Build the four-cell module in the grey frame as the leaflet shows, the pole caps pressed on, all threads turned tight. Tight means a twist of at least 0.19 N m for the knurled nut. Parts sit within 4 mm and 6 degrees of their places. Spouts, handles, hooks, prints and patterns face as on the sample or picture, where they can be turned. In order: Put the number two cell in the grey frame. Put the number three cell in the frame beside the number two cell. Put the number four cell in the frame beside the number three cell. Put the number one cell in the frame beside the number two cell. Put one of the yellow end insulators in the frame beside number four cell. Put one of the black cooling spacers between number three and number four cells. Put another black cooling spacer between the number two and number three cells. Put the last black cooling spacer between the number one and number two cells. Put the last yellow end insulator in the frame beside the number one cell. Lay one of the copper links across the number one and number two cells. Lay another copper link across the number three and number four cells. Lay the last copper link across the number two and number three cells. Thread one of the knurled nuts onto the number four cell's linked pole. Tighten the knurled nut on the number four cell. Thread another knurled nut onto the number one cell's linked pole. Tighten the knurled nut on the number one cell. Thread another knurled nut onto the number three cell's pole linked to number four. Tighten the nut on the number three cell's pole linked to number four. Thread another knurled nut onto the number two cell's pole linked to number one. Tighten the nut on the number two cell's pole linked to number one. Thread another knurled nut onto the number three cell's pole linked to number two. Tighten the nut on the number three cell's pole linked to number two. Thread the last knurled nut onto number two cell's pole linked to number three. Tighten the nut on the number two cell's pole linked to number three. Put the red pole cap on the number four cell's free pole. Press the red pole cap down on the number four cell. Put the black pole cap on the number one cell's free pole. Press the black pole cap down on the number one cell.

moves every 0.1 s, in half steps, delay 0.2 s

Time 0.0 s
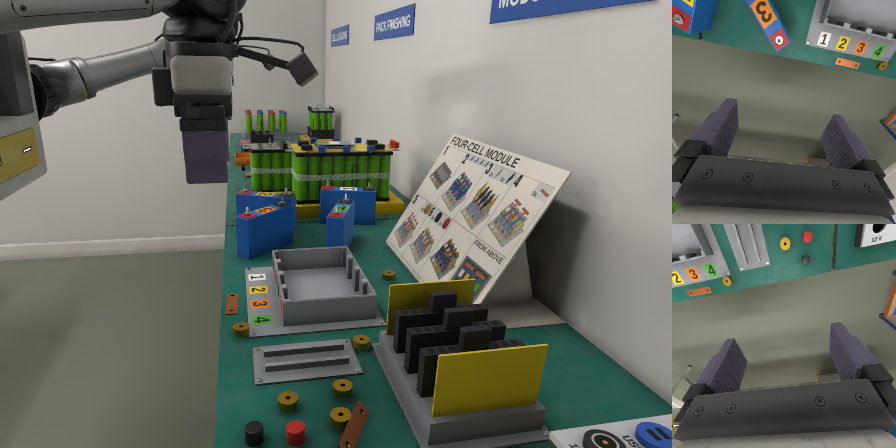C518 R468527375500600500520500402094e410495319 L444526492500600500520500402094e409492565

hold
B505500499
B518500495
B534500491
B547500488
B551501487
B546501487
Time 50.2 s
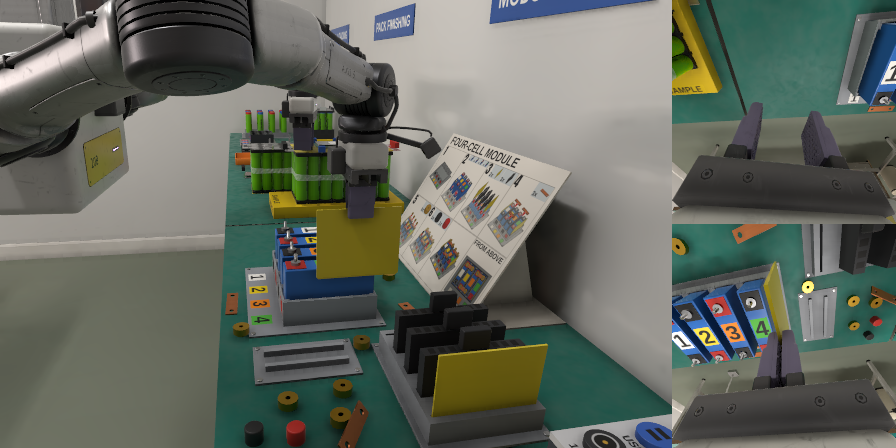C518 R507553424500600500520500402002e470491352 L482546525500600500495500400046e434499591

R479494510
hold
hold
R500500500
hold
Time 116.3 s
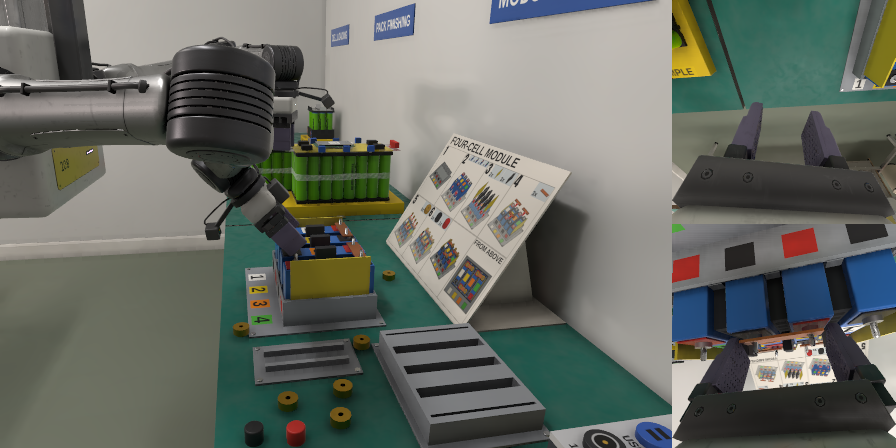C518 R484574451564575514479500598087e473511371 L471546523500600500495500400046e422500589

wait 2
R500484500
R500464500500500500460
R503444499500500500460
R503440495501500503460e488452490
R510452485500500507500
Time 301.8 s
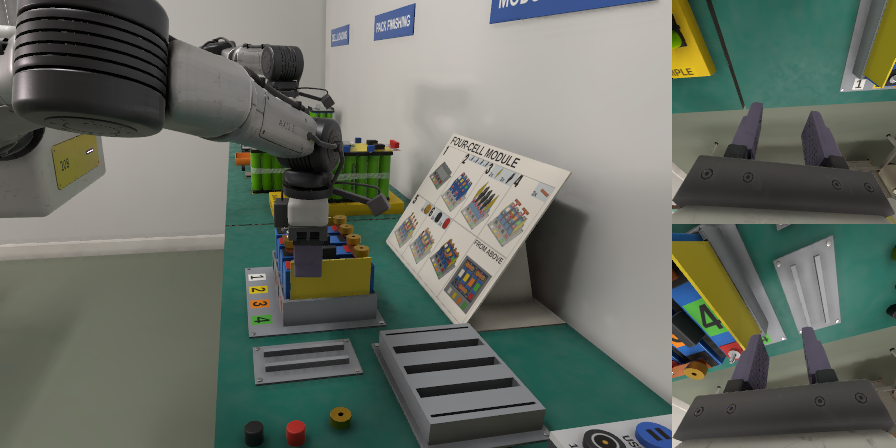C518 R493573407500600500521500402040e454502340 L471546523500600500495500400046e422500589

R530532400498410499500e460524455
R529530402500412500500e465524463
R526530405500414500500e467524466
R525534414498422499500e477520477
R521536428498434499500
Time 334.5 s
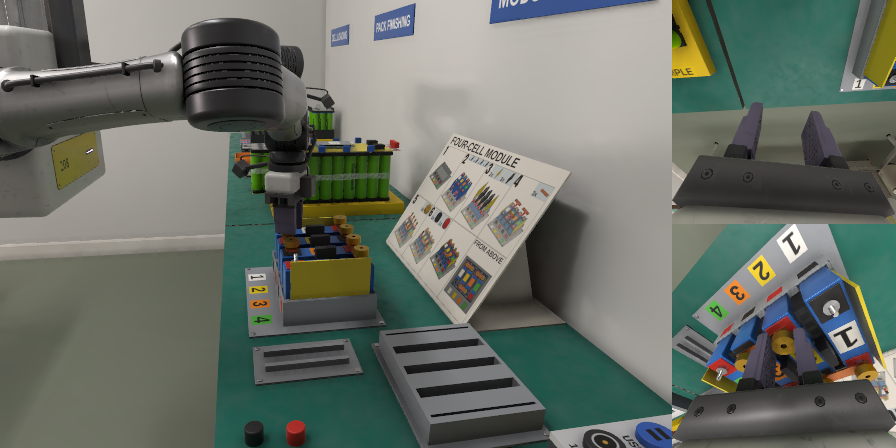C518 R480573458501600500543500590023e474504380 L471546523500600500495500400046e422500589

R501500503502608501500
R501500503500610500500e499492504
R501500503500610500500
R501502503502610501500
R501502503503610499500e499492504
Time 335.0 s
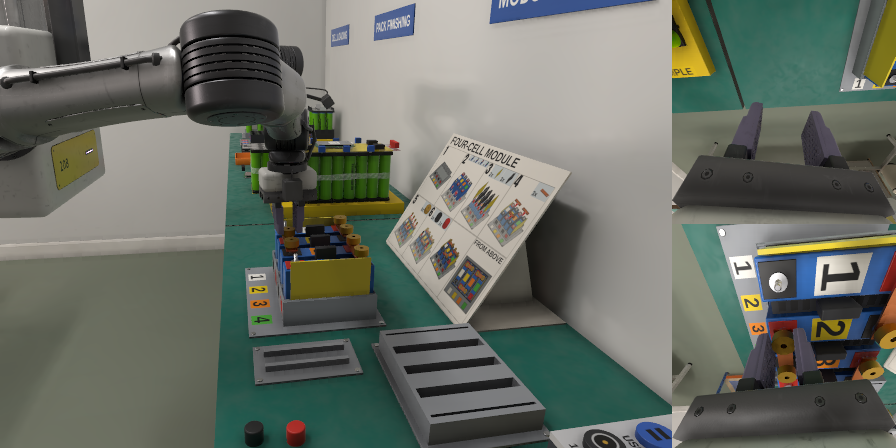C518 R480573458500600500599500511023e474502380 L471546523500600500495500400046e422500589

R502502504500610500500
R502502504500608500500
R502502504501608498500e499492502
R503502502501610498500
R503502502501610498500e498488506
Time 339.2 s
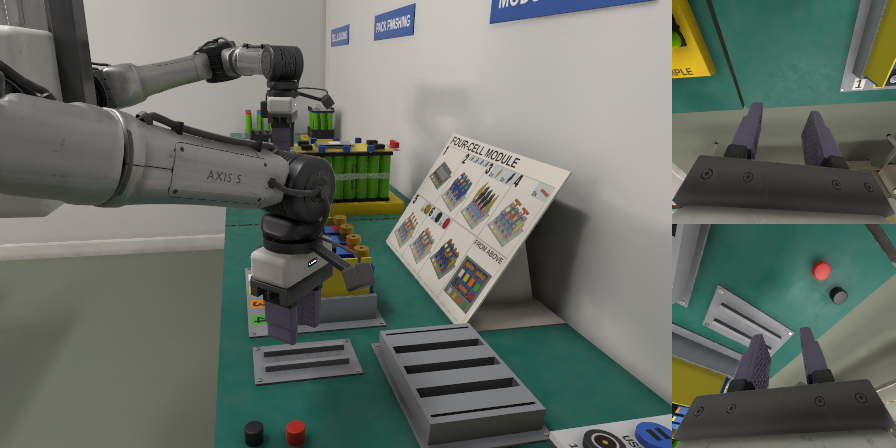C518 R490579374500600501448501414036e431511319 L471546523500600500495500400046e422499589

R505550463e493520496
R504546483498502499500e503522499
R502536494e505516503
R501522498
hold
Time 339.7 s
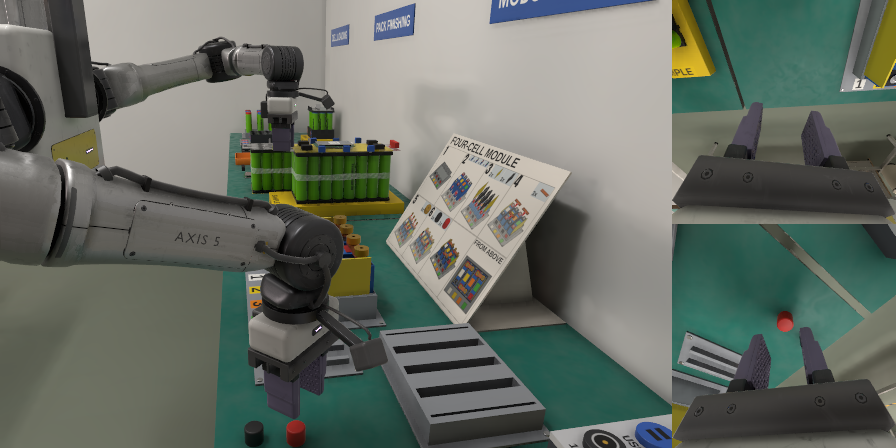C518 R491591361500600500447500415036e429516318 L471546523500600500495500400046e422499589

R500502500
hold
hold
R499510502
R499522502
R499528502
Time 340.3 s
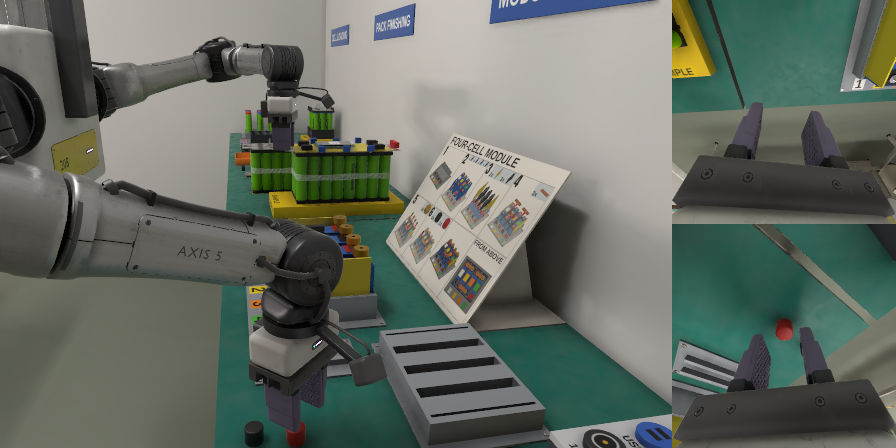C518 R492593361500600500447500415036e429517318 L471546523500600500495500400046e422500589

R499528502
R500520500
R498512499
hold
R500502500
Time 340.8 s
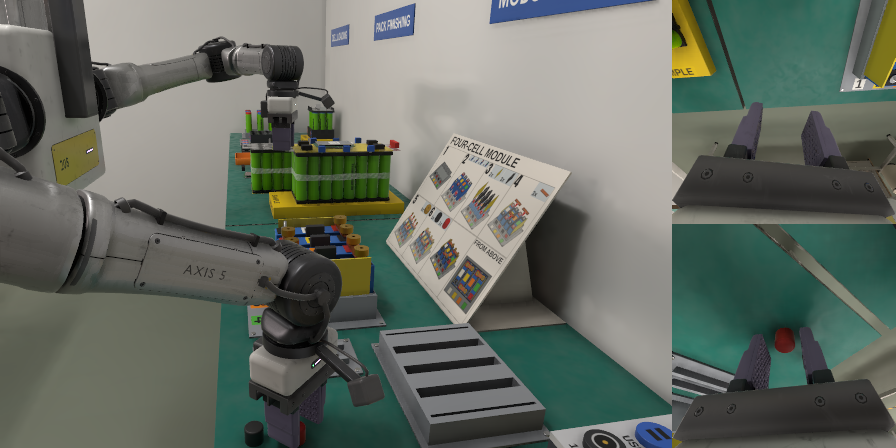C518 R491599361500600500447500415036e431518319 L471546523500600500495500400046e422500589

R502500501500498500478
hold
hold
hold
hold
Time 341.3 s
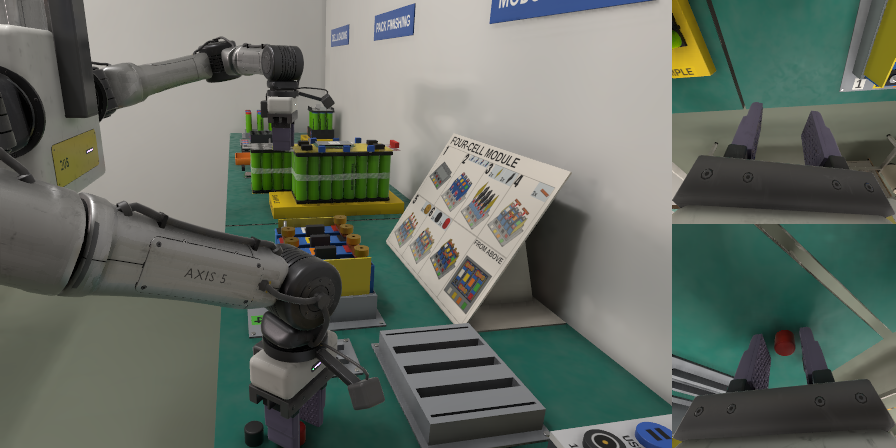C518 R491600362500600500447500415029e431518319 L471546523500600500495500400046e422500589

hold
hold
R500500500500500500491
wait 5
R500484500
R499464504
R499448521
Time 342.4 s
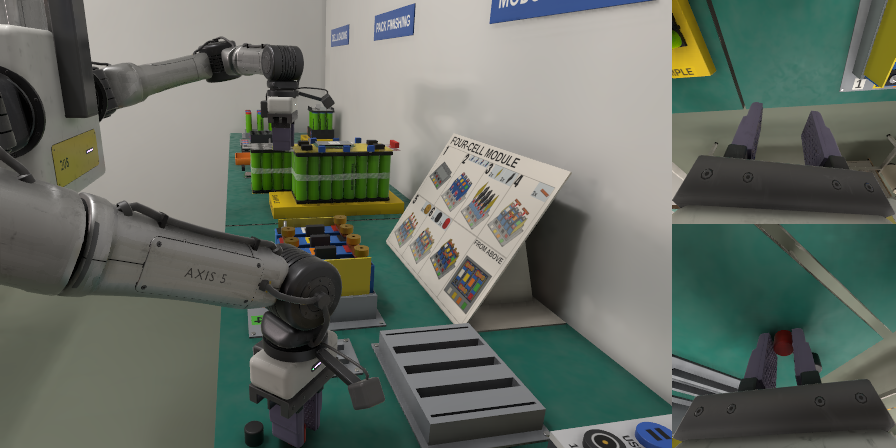C518 R491599362500600500447500415021e431518319 L471546523500600500495500400046e422500589

R496442543
R494444575e527476518
R490452599
R490456610
R489456615
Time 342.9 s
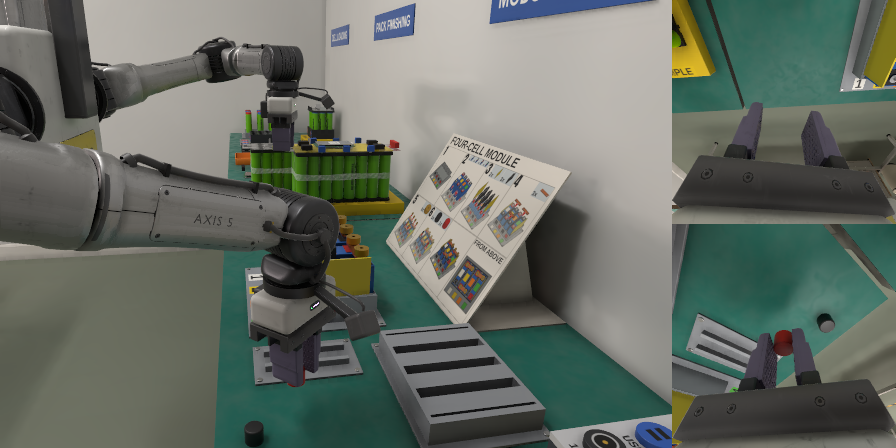C518 R490584376500600500447500415021e435513321 L471546523500600500495500400046e422500589

R488456614e561468552
R489456612
R490458610
R489460608
R491462597e551470569
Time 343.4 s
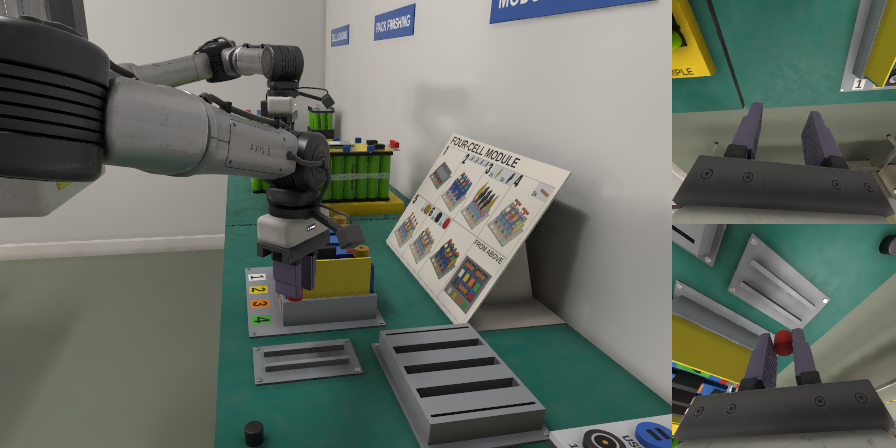C518 R487571410500600500447500415021e452506336 L471546523500600500495500400046e422500589

R492468585e542472563
R494480568e533482552
R494494553
R495506533
R497510515
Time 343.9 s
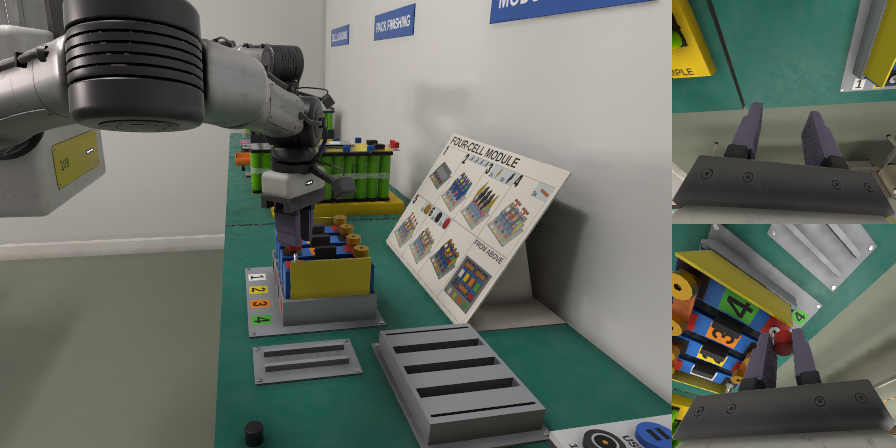C518 R485566429500600500447500415021e462500352 L471546523500600500495500400046e422500589

R501508503
hold
hold
R500500500
hold
R500506500500502500500
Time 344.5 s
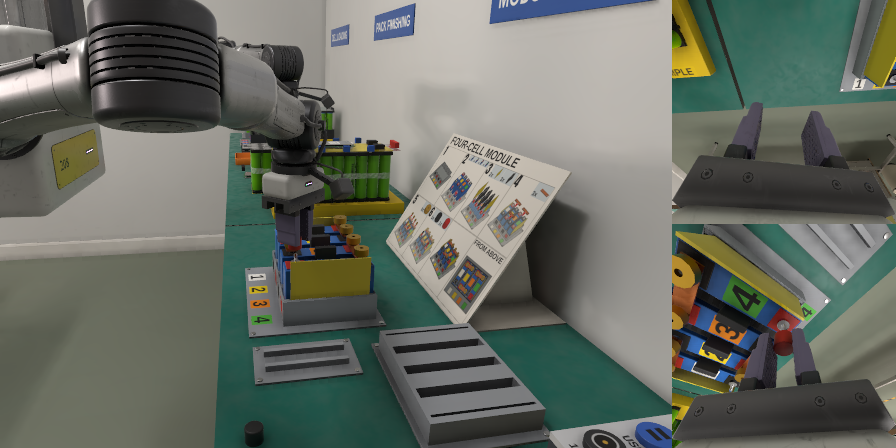C518 R485567430500600500447500415021e464501354 L471546523500600500495500400046e422500589

R503514499
R503516499
R500516500
R500516500
R500516500
R500512500
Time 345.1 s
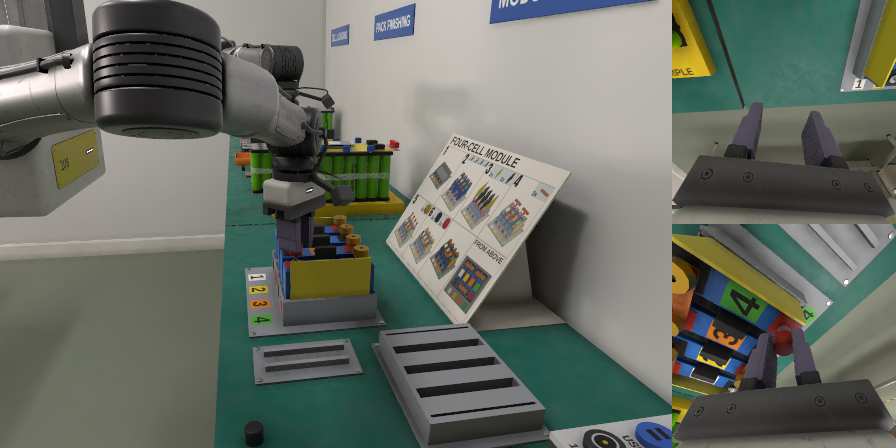C518 R485571430500600500447500415021e464503354 L471546523500600500495500400046e422500589

R500510500
R500506500
hold
hold
R500500500
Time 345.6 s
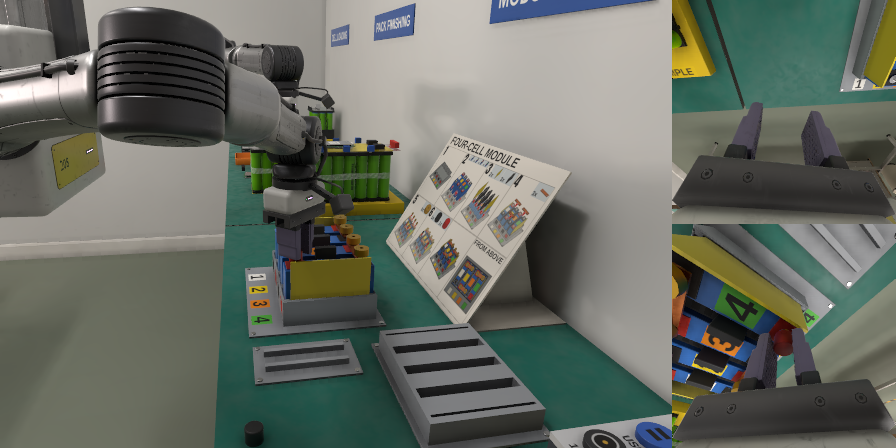C518 R485573430500600500447500415021e465504354 L471546523500600500495500400046e422500589

hold
hold
hold
R500502500500500500510
R500502500500500500508
R500504500
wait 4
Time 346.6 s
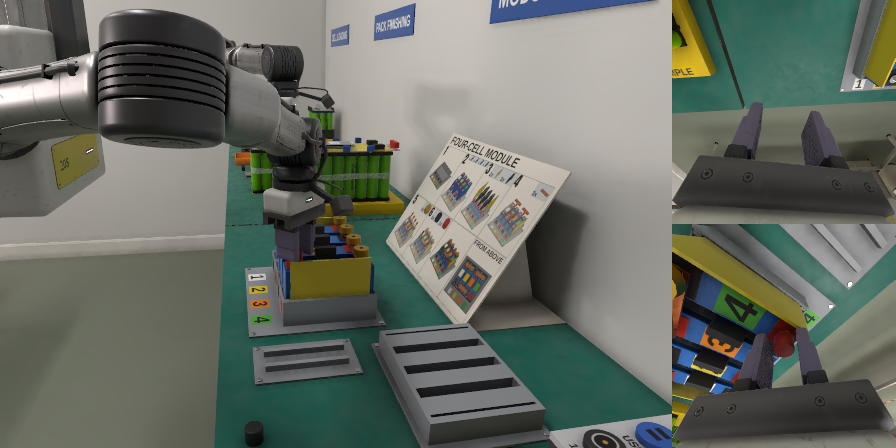C518 R486574430500600500447500415029e465505354 L471546523500600500495500400046e422500589

hold
R500490500
R500482500
R500482500
R500488500
hold
R500498500
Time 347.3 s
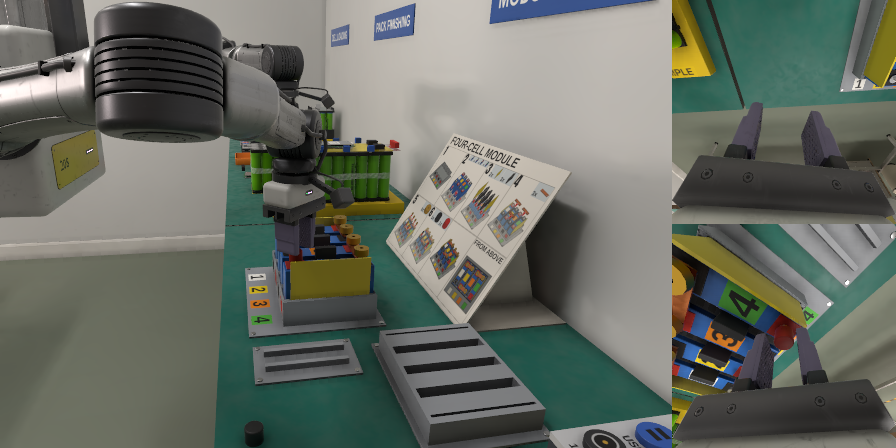C518 R485570430500600500447500415029e464503354 L471546523500600500495500400046e422500589

R500500500500500500477
hold
hold
hold
hold
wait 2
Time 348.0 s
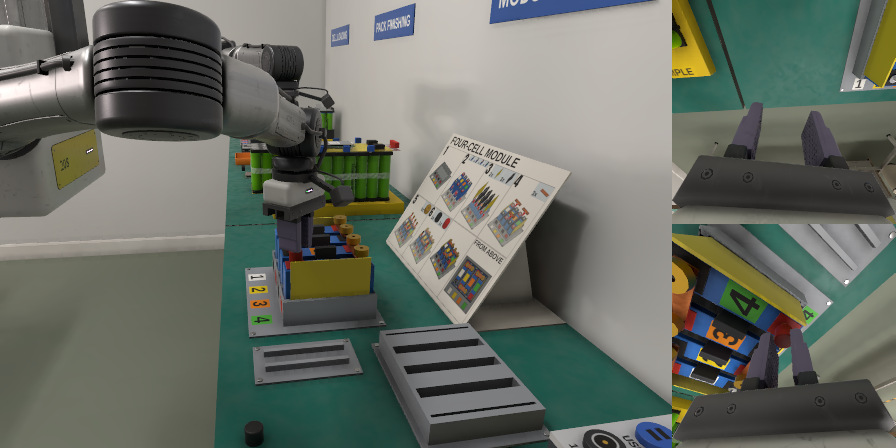C518 R485570430500600500447500415008e464503354 L471546523500600500495500400046e422500589

hold
hold
R500504500
R500510500
R500514500
R500514500
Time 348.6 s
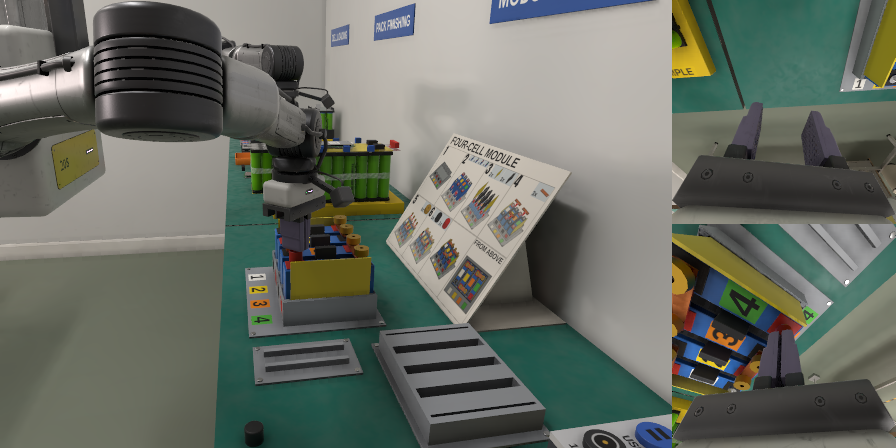C518 R485571430500600500447500415001e464504354 L471546523500600500495500400046e422500589

R500518500
R500522500
hold
R500520500
hold
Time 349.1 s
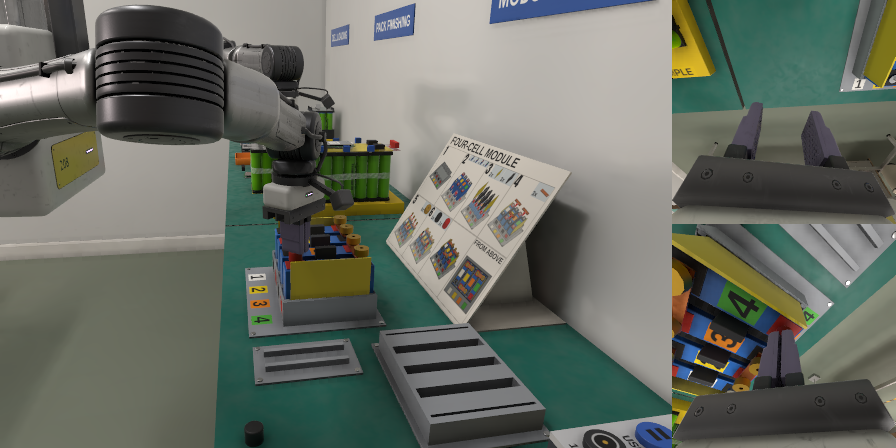C518 R485571430500600500447500415001e464504354 L471546523500600500495500400046e422500589

hold
R500504500
R500488500500500500535
R500468493
R499460480
R497476460e475486462
R495502442e468498450
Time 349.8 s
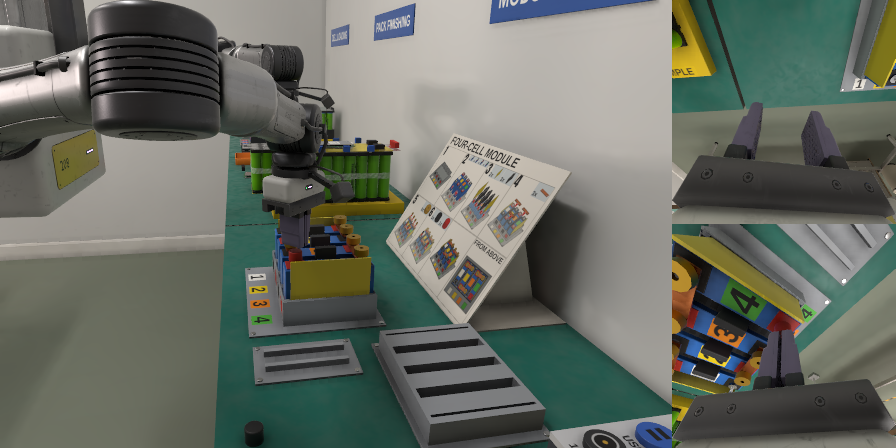C518 R485566428500600500447500415001e463502352 L471546523500600500495500400046e422500589

R492524421500502500500
R491538404
R491546394499502502500
R492548392
R491548394500502500500e426528430
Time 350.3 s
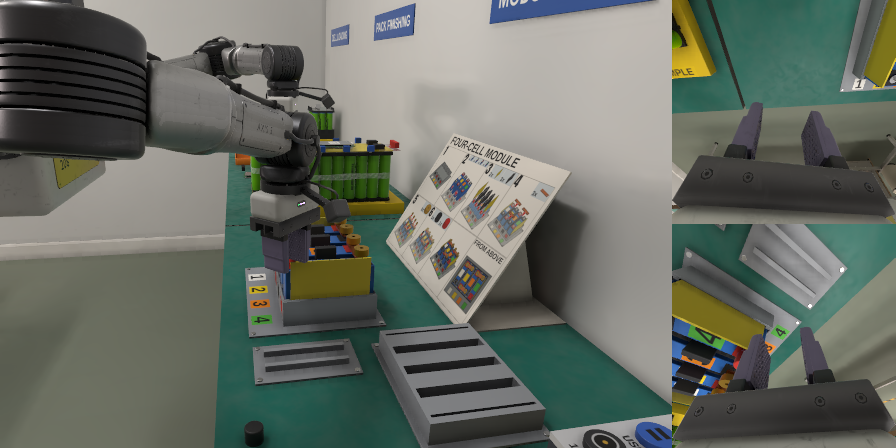C518 R483572406500600500446500416036e450507334 L471546523500600500495500400046e422500589

R491548394e427526440
R491546394500502500500e425524444
R490544398e430526454
R493540409498502499500
R494534422
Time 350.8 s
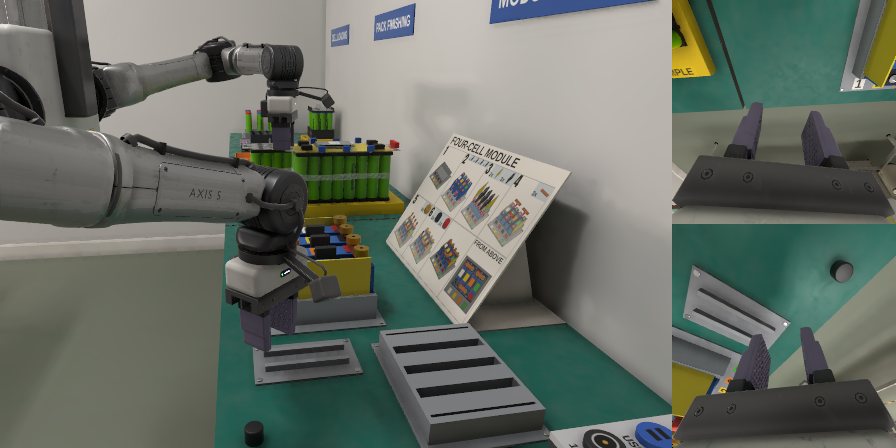C518 R481585378500600501445501417036e430514318 L471546523500600500495500400046e422499589

R494526439
R497520453
R499514468
R499510480
hold
